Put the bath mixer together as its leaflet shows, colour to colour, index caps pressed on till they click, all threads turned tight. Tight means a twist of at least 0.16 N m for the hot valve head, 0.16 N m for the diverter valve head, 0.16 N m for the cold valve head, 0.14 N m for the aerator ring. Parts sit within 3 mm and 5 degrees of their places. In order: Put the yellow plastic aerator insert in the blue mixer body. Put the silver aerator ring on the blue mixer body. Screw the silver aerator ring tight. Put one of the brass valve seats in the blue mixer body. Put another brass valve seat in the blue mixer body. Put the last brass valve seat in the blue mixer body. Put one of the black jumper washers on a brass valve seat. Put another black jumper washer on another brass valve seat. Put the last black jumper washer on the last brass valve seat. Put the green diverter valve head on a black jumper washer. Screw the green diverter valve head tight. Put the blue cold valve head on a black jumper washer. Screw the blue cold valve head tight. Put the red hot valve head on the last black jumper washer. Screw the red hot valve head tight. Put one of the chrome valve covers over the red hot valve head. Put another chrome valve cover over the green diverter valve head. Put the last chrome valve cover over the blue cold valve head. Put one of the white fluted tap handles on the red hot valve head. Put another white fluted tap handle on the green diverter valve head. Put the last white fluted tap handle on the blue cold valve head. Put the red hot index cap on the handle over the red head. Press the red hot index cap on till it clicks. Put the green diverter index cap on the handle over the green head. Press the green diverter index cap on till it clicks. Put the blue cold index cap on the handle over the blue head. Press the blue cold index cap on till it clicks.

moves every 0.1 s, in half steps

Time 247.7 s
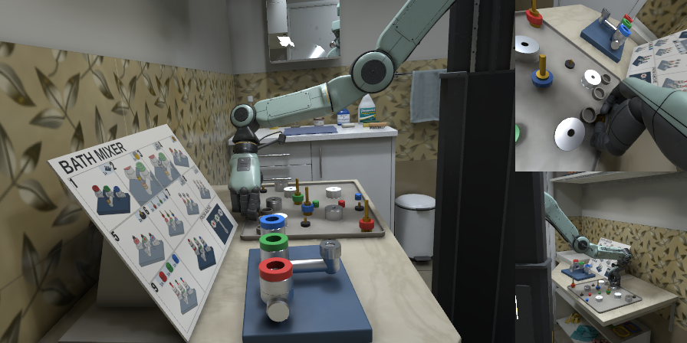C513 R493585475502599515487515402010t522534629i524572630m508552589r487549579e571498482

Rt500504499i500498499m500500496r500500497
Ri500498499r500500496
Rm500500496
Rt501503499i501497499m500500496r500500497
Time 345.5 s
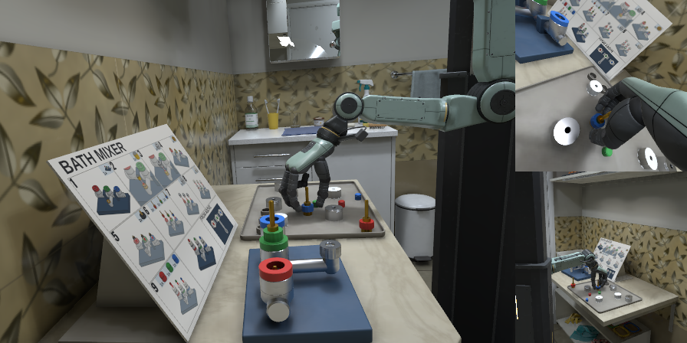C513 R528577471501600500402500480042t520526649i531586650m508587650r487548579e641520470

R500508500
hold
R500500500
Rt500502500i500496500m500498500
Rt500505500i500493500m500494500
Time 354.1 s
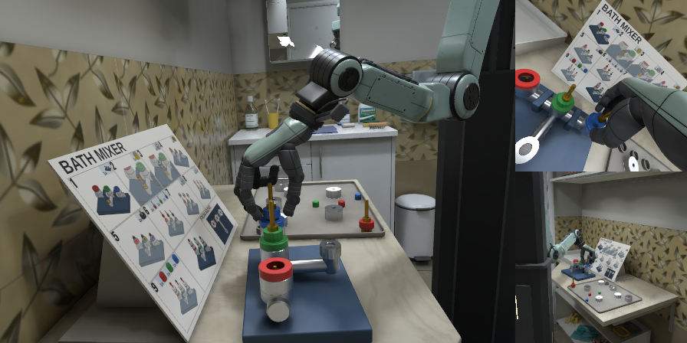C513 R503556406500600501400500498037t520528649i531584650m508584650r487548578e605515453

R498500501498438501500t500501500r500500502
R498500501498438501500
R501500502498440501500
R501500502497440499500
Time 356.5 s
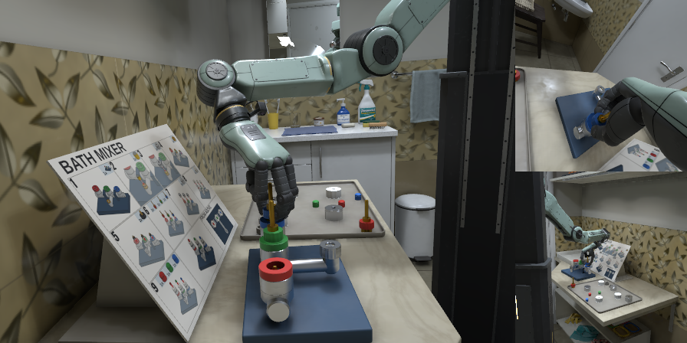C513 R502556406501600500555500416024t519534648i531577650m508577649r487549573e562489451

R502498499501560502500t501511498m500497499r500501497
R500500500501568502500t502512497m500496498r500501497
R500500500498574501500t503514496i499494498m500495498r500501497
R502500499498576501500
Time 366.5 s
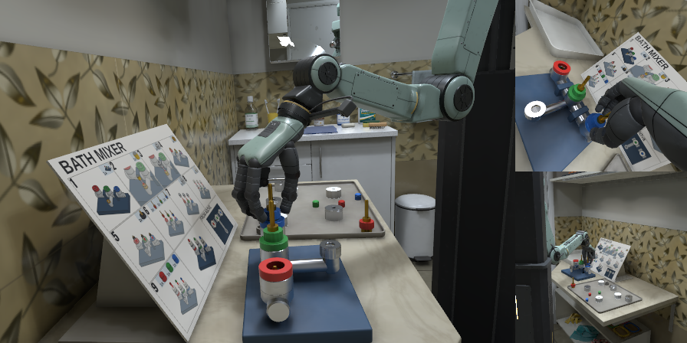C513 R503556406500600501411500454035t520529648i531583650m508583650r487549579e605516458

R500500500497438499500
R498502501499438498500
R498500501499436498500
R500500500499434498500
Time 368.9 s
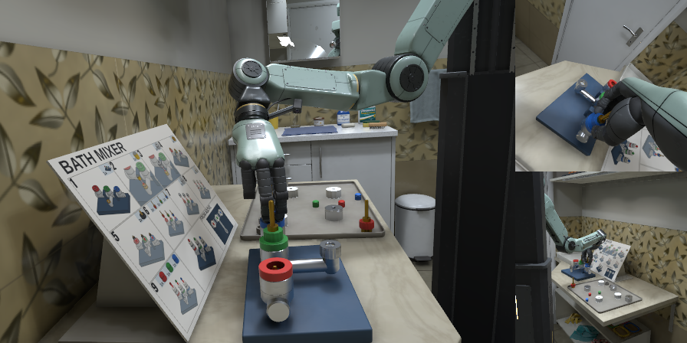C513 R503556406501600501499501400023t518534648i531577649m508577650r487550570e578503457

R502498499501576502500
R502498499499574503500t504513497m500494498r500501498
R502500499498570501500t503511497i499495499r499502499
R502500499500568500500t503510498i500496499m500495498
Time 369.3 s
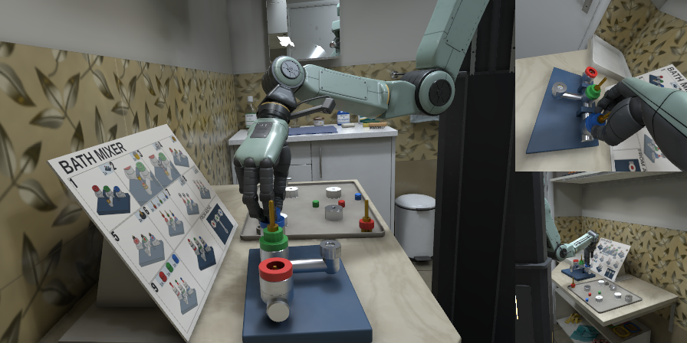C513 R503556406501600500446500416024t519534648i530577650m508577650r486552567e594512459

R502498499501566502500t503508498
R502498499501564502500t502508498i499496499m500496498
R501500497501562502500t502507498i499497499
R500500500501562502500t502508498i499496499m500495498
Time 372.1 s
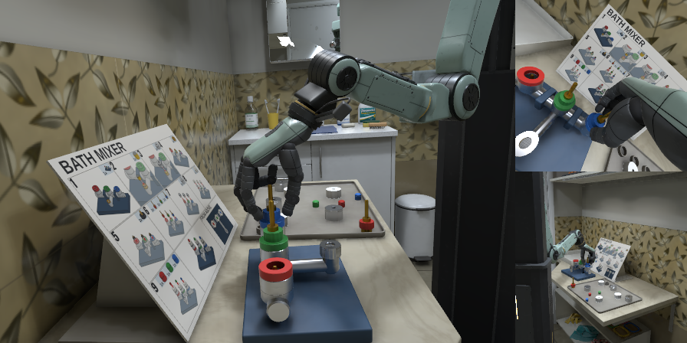C513 R503556406500600501400500497035t520529649i531583650m508584650r487549576e605515454

R500500500498438501500i500501500r500500503
R501502502498438501500r500500502
R501500502497440499500
R500500500499440498500
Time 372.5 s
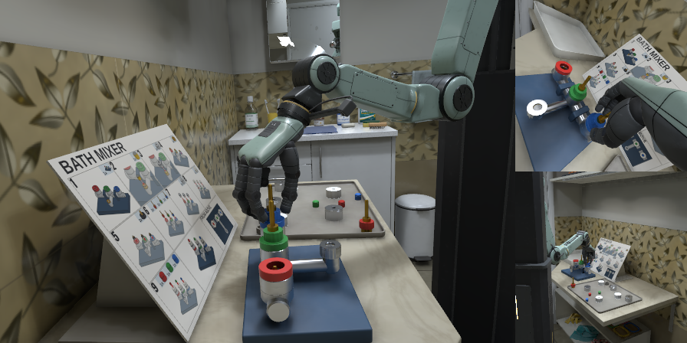C513 R503556406500600500416500446036t519529649i531584650m508584650r486548580e605516458

R498500501500438500500
R498502501499438498500
R498500501499436498500
R498498501499434498500
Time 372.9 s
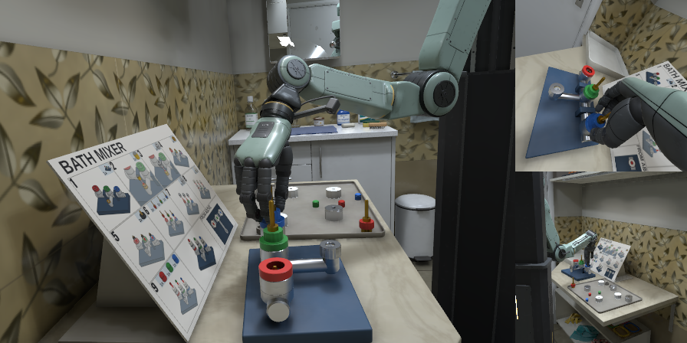C513 R503556406500600501451500413036t519529649i531584650m508584650r486548580e596513459

R501500502499430498500
R500500500499426498500
R498500501500424500500
R498500501500424500500
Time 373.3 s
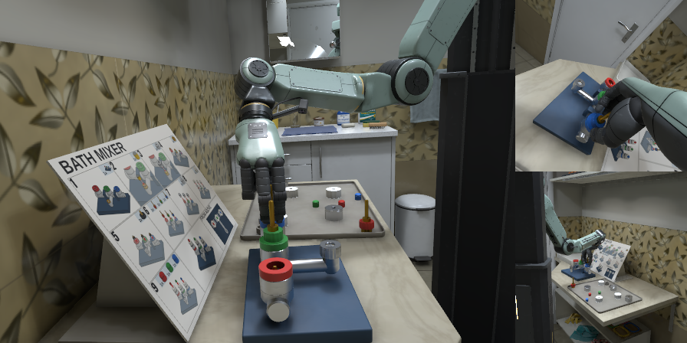C513 R503556406499600500499500400036t519529649i531584650m508584650r486548580e581505458

R500500500501424497500t500502500i500499500m500497499
R500498500501430497500t500505500i500496500m500494499
R500498500502436499500i500496500
R500498500502440499500t500504500i500496500m500496500
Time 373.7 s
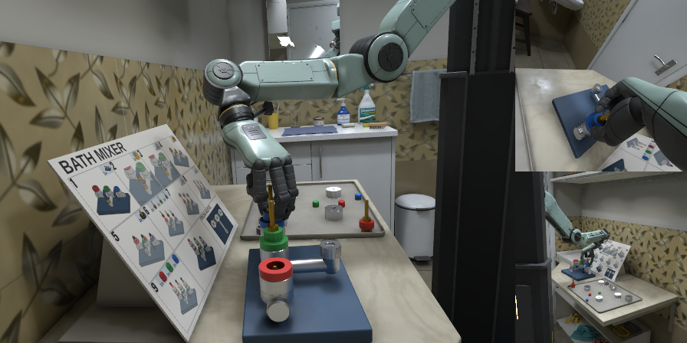C513 R502556406500600500556500417028t520532649i531580650m508579650r486548580e565492452

R502498499499458498500t500501500i499500500m501500500
R500498500500484500500t500506498i499498499m500498499r500500499
Rt501512497i499496499m500496498r500500496
R502500499500500500500t501509497i500497499
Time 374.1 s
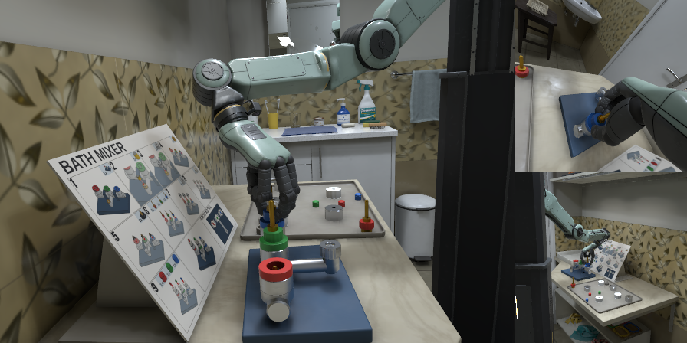C513 R502556407500600500566500425024t520535648i530578649m508578649r486548577e560486450

Rt500509498i500497499m500495498r500500496
Rt501511497i500496499m500494498r500500497
R502498499500520500500t502518495i499493498m499491497r500500497
R502498499500544500500t502525492i499490497m499488496r500501497
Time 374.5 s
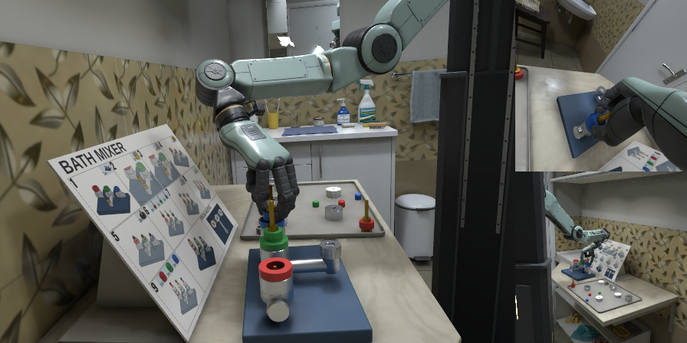C513 R502556406500600500562500421023t520535648i530577649m508577649r486548573e561488450

R502498499500558500500t502526492r500501497
R502498499500564500500i499490498r500501497
R502500499500572500500t502524493r500501497
R502500499500576500500t502520494i499492498m500490496
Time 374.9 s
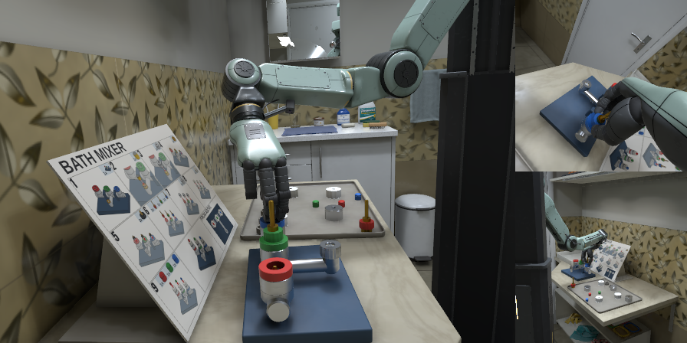C513 R502556407501600500518500402022t519535648i531577649m508577649r486550569e575501456

R502500499501578502500t502517495i499494498m500492497r500501498
R502500499501576502500t502515496i499495499m500494498r500502499
R502500499498574501500t502513497i499496499
R502500499498570501500t502512497i499496499m500494498
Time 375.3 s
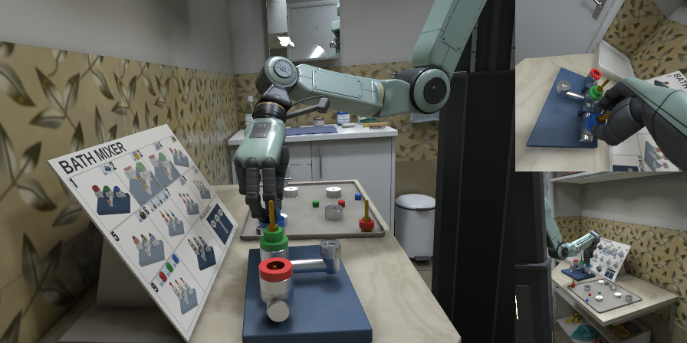C513 R503556406501600500461500408023t519535648i531577649m508577649r486552567e591511459

R501500497501568502500t502511497
R501500497501566502500t502510497i499497499m500495498
R500500500501564502500
R500500500501562502500
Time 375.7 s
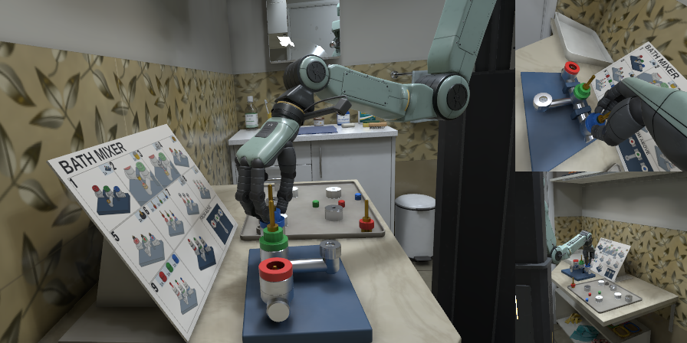C513 R503556406500600500421500438023t520535648i530578649m508577649r486552568e602515459

R501498497501562502500t502514496i499494498m500493497
R501498497500562500500t502516496i499493498m500492497
R499498498500562500500t502517495
R499498498503562501500m499491497
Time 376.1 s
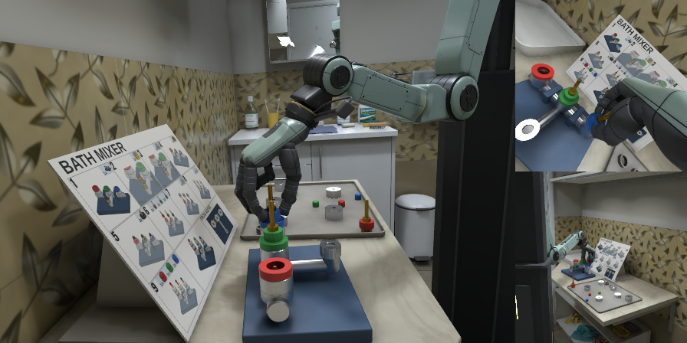C513 R503556406500600499401500487023t520535648i530577649m508577649r486552568e606516456

R499498498503562501500
R499498498502564499500
R499498498502568499500
R500498500500570500500
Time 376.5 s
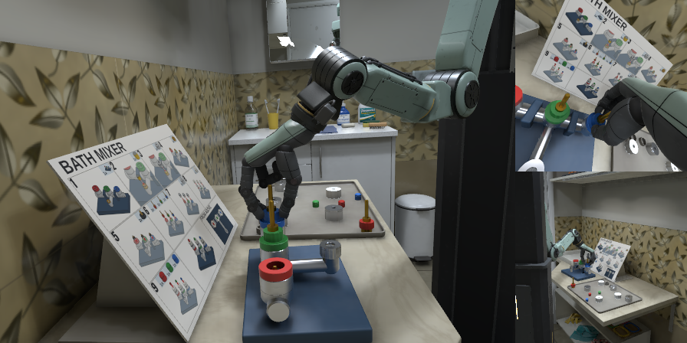C513 R503556406500600500405500530023t520535648i530577649m507577649r486552568e603514449

R500498500500574500500
R499498498502576499500
R499498498502578499500
R500498500502580499500
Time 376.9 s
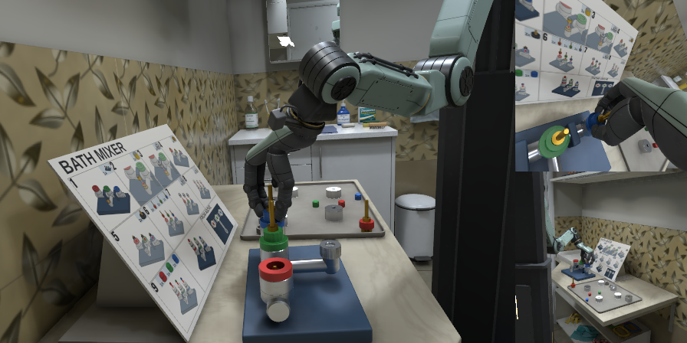C513 R503556406499600499443500582023t520535648i530578649m507577649r486552568e593507439

R500498500502568499500t500510498i500496499m500495498
R500498500501538497500t500502500i500499500m500499500
R500498500499500498500t500499500i500501500m500501500
R500498500500458500500
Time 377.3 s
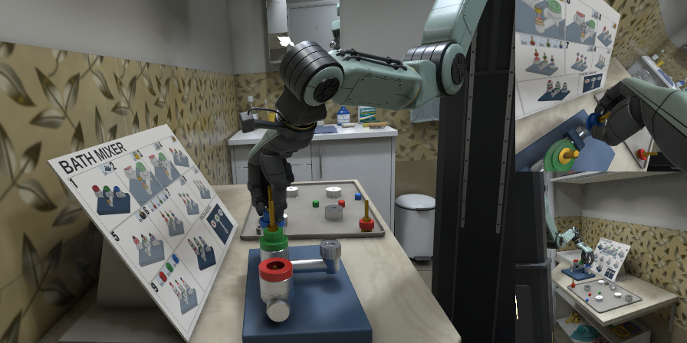C513 R503556406500600500458500591026t520533648i531579649m507578650r486552568e586500433

R501498502500430500500t500500499i500501500m500501500
R503500501500420500500t500499500i500501500m500501500
R500500500500420500500t500497500i500504500m500503500
R500500500500422500500m500503500
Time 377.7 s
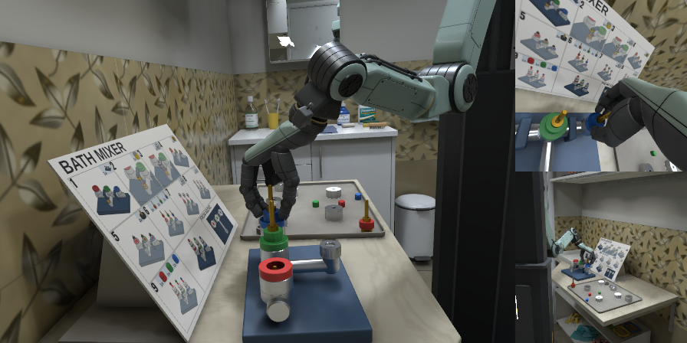C513 R503556406501600501414500551031t520531648i531582649m507580650r486552568e598510443

R501500502498428501500m500503500r500499502
R501500502498432501500t500499500r500497507
R500500500499434503500t499499500m501502500r500497508
R500502500498436501500r500498508
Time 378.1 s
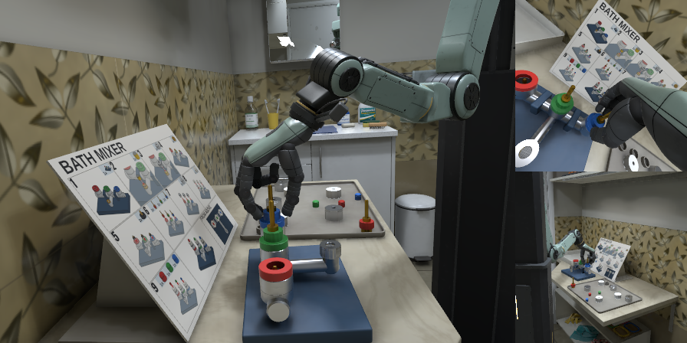C513 R503556406500600501400500500034t520530648i531583649m508583650r486549575e605515453

R501502502498438501500t500499500
R498500501498438501500r500500503
R500500500497438499500
R500498500497440499500r500500501
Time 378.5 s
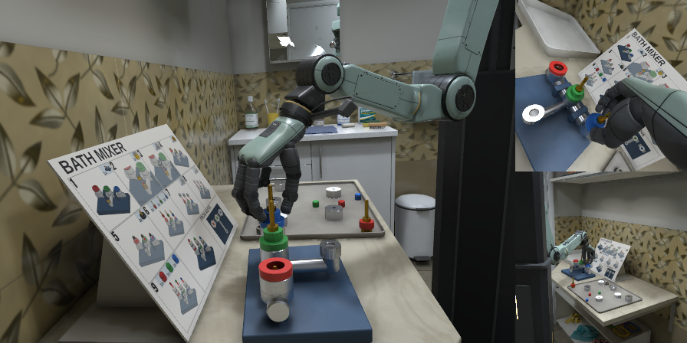C513 R503556406500600501411500454035t520529648i531583649m508584650r486549579e605516458

R498500501498440501500
R498502501500438500500
R500500500499436498500
R500500500499436498500
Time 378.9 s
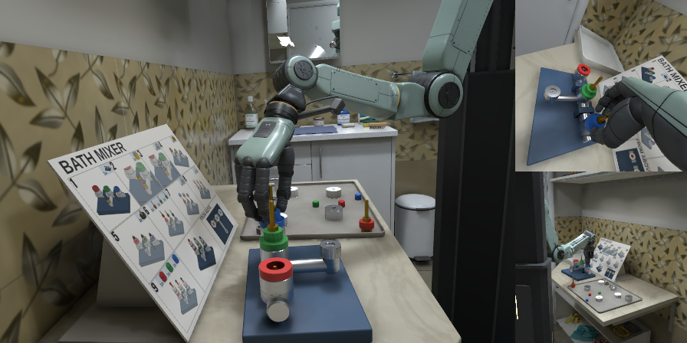C513 R503556406499600500443500418035t520529648i531583649m508584650r486548579e599514459

R498500501499432498500
R499500503499428498500
R498498501499426498500
R500500500499426498500
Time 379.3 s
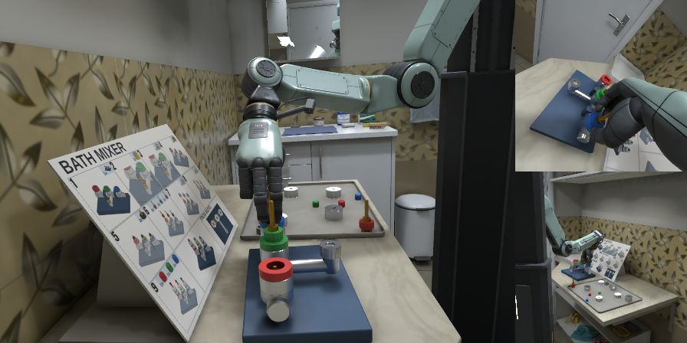C513 R503556406499600500494500400035t520529648i531583649m508584650r486548579e585507458

R500500500502424499500
R500498500502424499500t500501500i500499500m500498500
R500498500501430497500t500504500i500496500m500494500
R500498500501436497500t500508500i500492500m500491500
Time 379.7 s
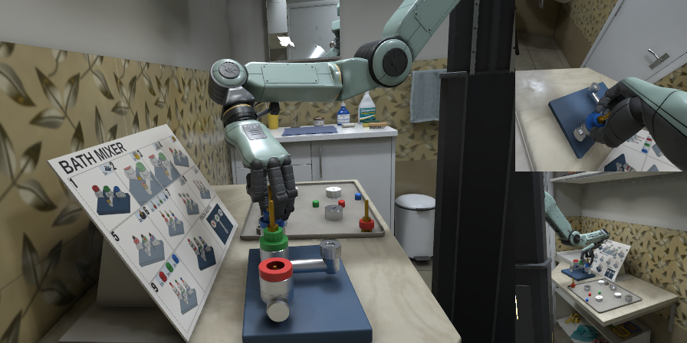C513 R503556406500600500548500412029t520532648i531581650m508580650r486548579e568495454

R500498500500442500500t500509500i500491500m500495500
R500498500500464500500t499498501i500496501m500500499
R500498500502488499500t500507498i499498499m500495498r500500499
Rt501517494i499494497m499490496r500500497
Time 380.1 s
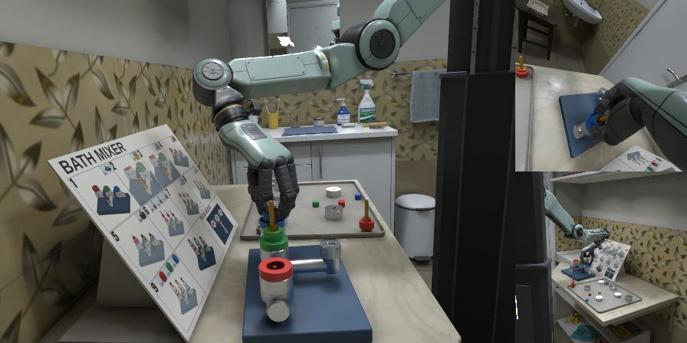C513 R503556406500600500567500425025t520533649i530577650m508577650r486549579e560486449

R500500500500500500500t501520494i499493497r500500496
Ri499492498m500490497
R500498500500504500500m500490497r500500497
R500498500500524500500i499491498r500500497
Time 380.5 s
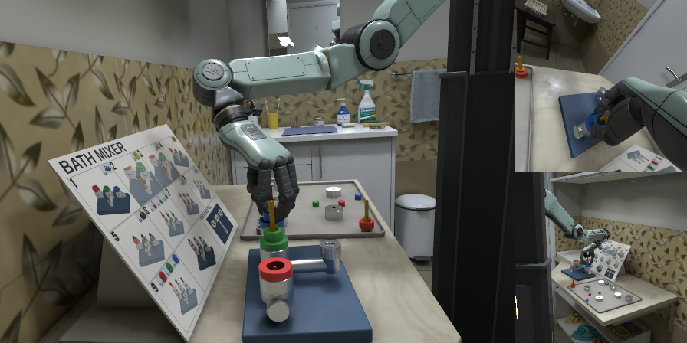C513 R502556406500600500564500423023t520534648i531577650m508577650r486549574e560486450

R500500500500548500500t501519494r500500497
R500500500500560500500t501520494r500501497
R500500500500566500500t501522494i498491497m500489496r500501497
R500500500501572502500t502524492i498489496m500488495r500501497
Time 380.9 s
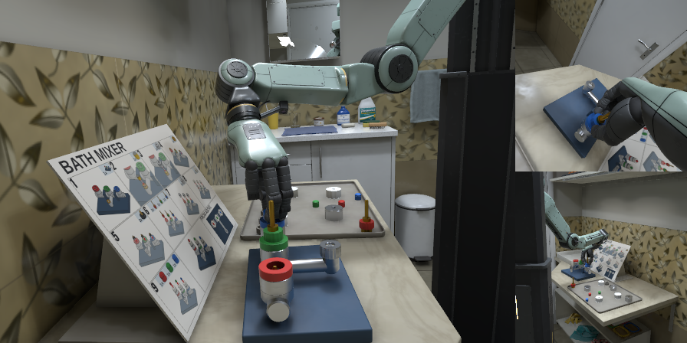C513 R502556406501600500521500402022t520535648i531576650m508577650r486550570e572498455

R502500499501576502500t503526491i498488496m499486495r500501497
R502500499500576500500r500501498
R500500500498574501500r500502499
R500500500501572502500
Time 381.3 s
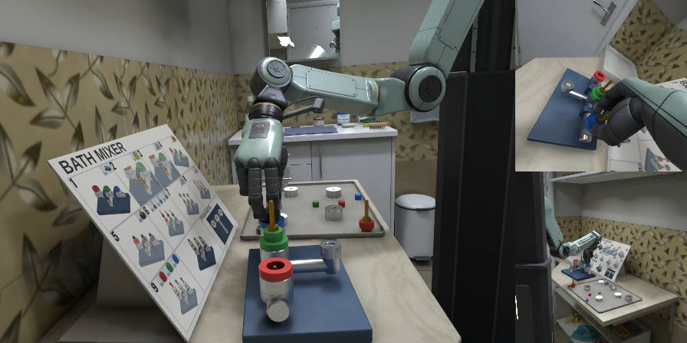C513 R503556406500600500464500407022t520535648i531576650m507576650r486551568e589510459

R502498499501570502500
R502498499500566500500
R500500500500564500500
R500500500500562500500
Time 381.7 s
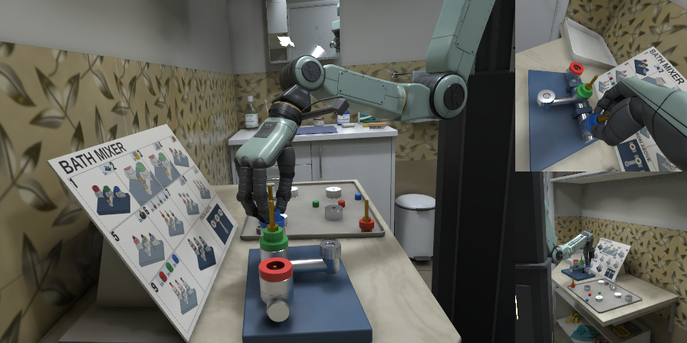C513 R503556406500600500423500436022t520535648i531576650m507576650r486552568e601515459

R500498500500562500500
R500498500500562500500
R500498500502560499500
R500498500502560499500
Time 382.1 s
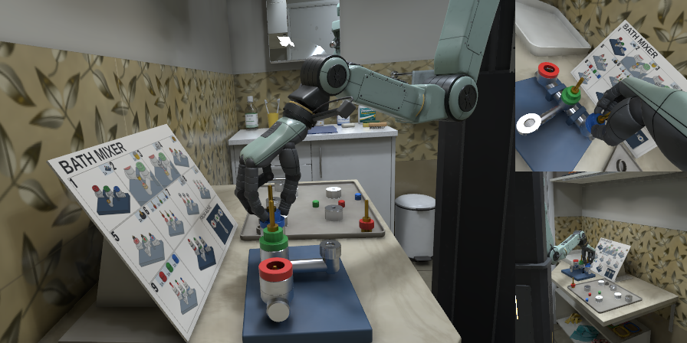C513 R503556406500600500404500473022t520535648i531576650m507576650r486552568e606516457

R500498500500562500500
R502498499500564500500
R500498500502566499500
R500498500502566499500
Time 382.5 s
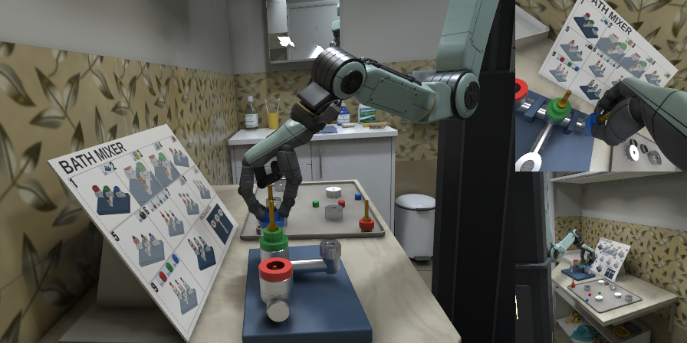C513 R503556406500600500404500528021t519535648i531576650m507576650r486552568e604514451

R500498500500570500500
R500498500500574500500
R500498500502578499500
R501498502501580497500t508526492m500485494
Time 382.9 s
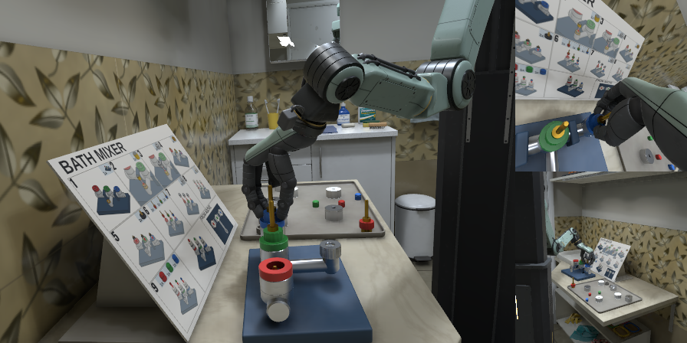C513 R502556406499600500434500575021t514536648i532575649m508577651r486552568e595508440

R501498502499582498500
R503498501500564500500t512526491m499484493
R503498501500530500500
Rt516525492i497488496m499488494
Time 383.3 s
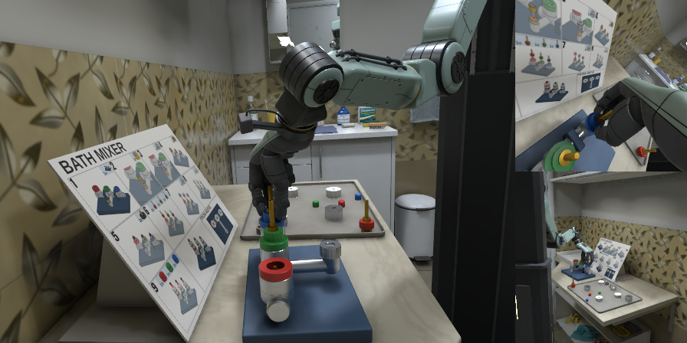C513 R503556406499600500465499594020t512536647i532575649m508575650r486552568e585500432

R497496499499502498500
Rt516526492i496487496m500488495
hold
Rt509513497i498493498m500494498
Rt500500499i501499500m499500500
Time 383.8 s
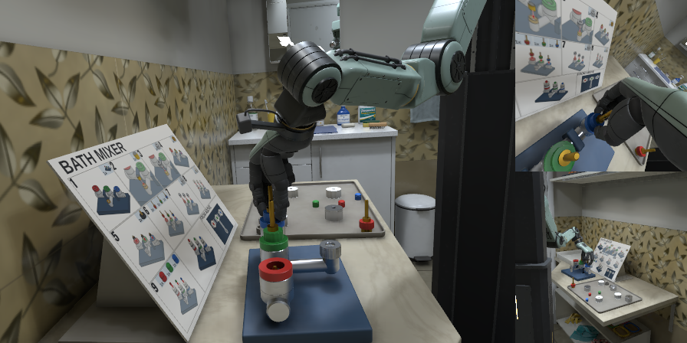C513 R503556406500600501465500594020t513536648i531576650m508575650r486552568e585500432

Rt500499500i501500500
Rm500501500
Rt501500500i500501499
Rt501500500m500501499
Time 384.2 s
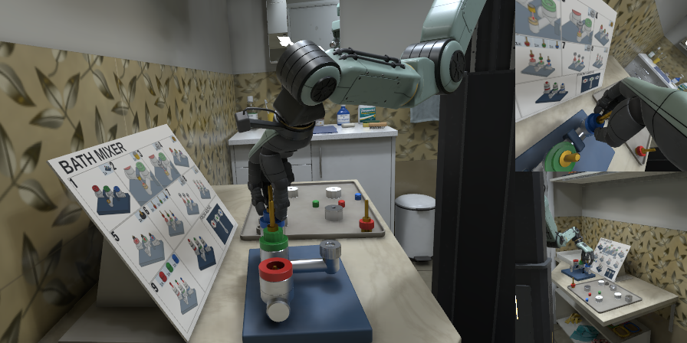C513 R503556406500600500466500594024t512534648i532577650m507577650r486552568e585499432

Rt502496500i500505500m500505499r500500501
Rt505492500i499508500m500509499r500498505
Rt506493501m501508500r500497508
Rt505497501i499503501m501504501r500497508
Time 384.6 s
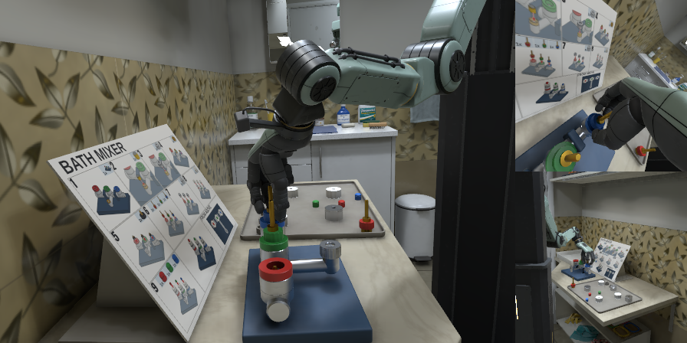C513 R502556406500600500466500594039t516527648i531585649m508585649r487550573e585499432

Rm500500501r500499506
hold
R509496505500498500500r500500502
R523492512500494500500
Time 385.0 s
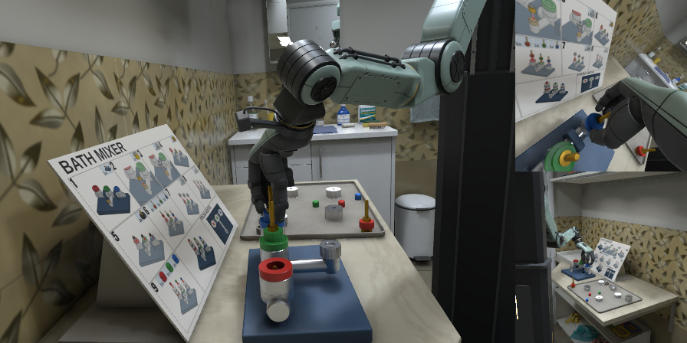C513 R503556406500600500465500594040t519526649i531585650m508585650r486549579e585500432

R540494522500488500500t500501500
R558502534500484500500
R571508544500482500500
R579512547500480500500
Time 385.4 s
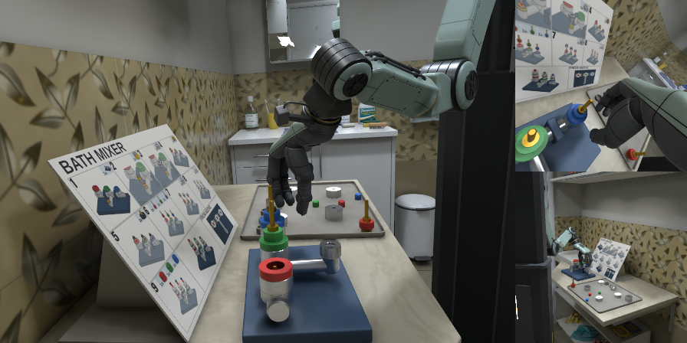C513 R515556413500600500455500589039t519527649i531585650m508585650r487548579e599510442

R582516550500480500500
R584518549502482499500
R584518549502482499500
R582518550500482500500
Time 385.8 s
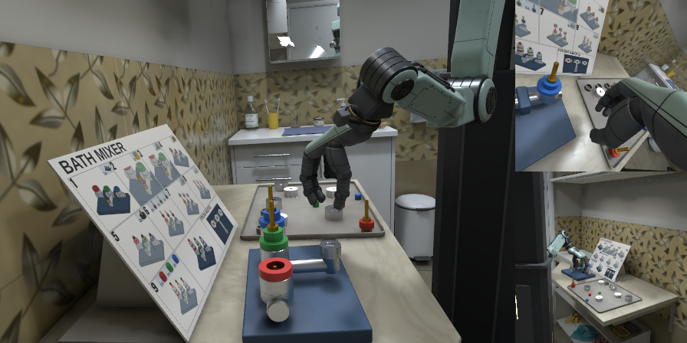C513 R533559424499600500442500581039t519527649i531585650m508585650r487548579e619519457

R579520547499482498500
R573520543501480497500
R564520538502480499500
R552520530500482500500
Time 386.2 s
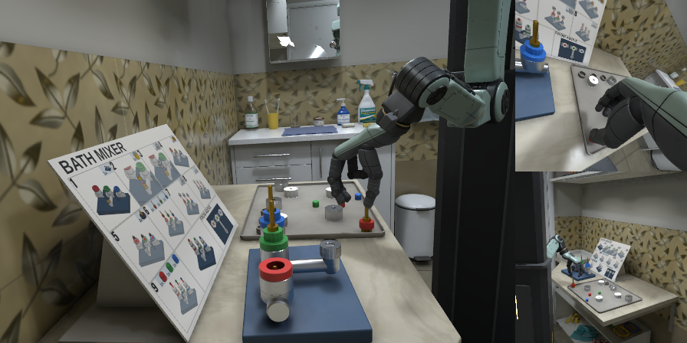C513 R550563434500600500430500572039t519527649i531585650m508585650r487548579e636521473

R537520521500484500500
R521518513500488500500
R509514507499492498500
hold
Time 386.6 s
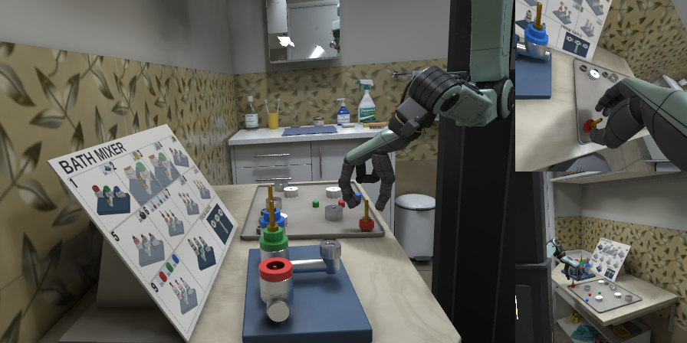C513 R555567438500600500424500564039t519527649i531585650m508585650r487548579e644520480

R500502500
hold
hold
hold
R500516500
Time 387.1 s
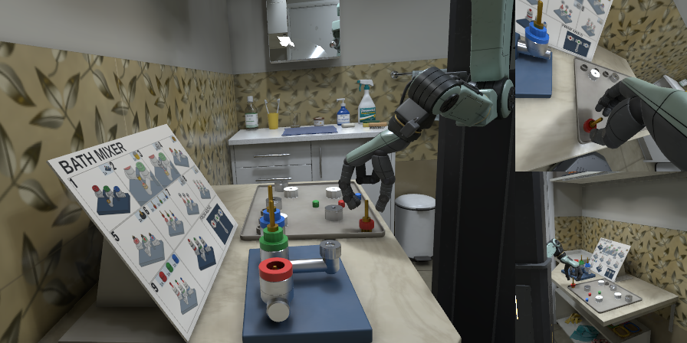C513 R555568438500600500424500564039t519527649i531585650m508585650r487548579e644520480

R500532500
R500536500
R500534500
R500526500
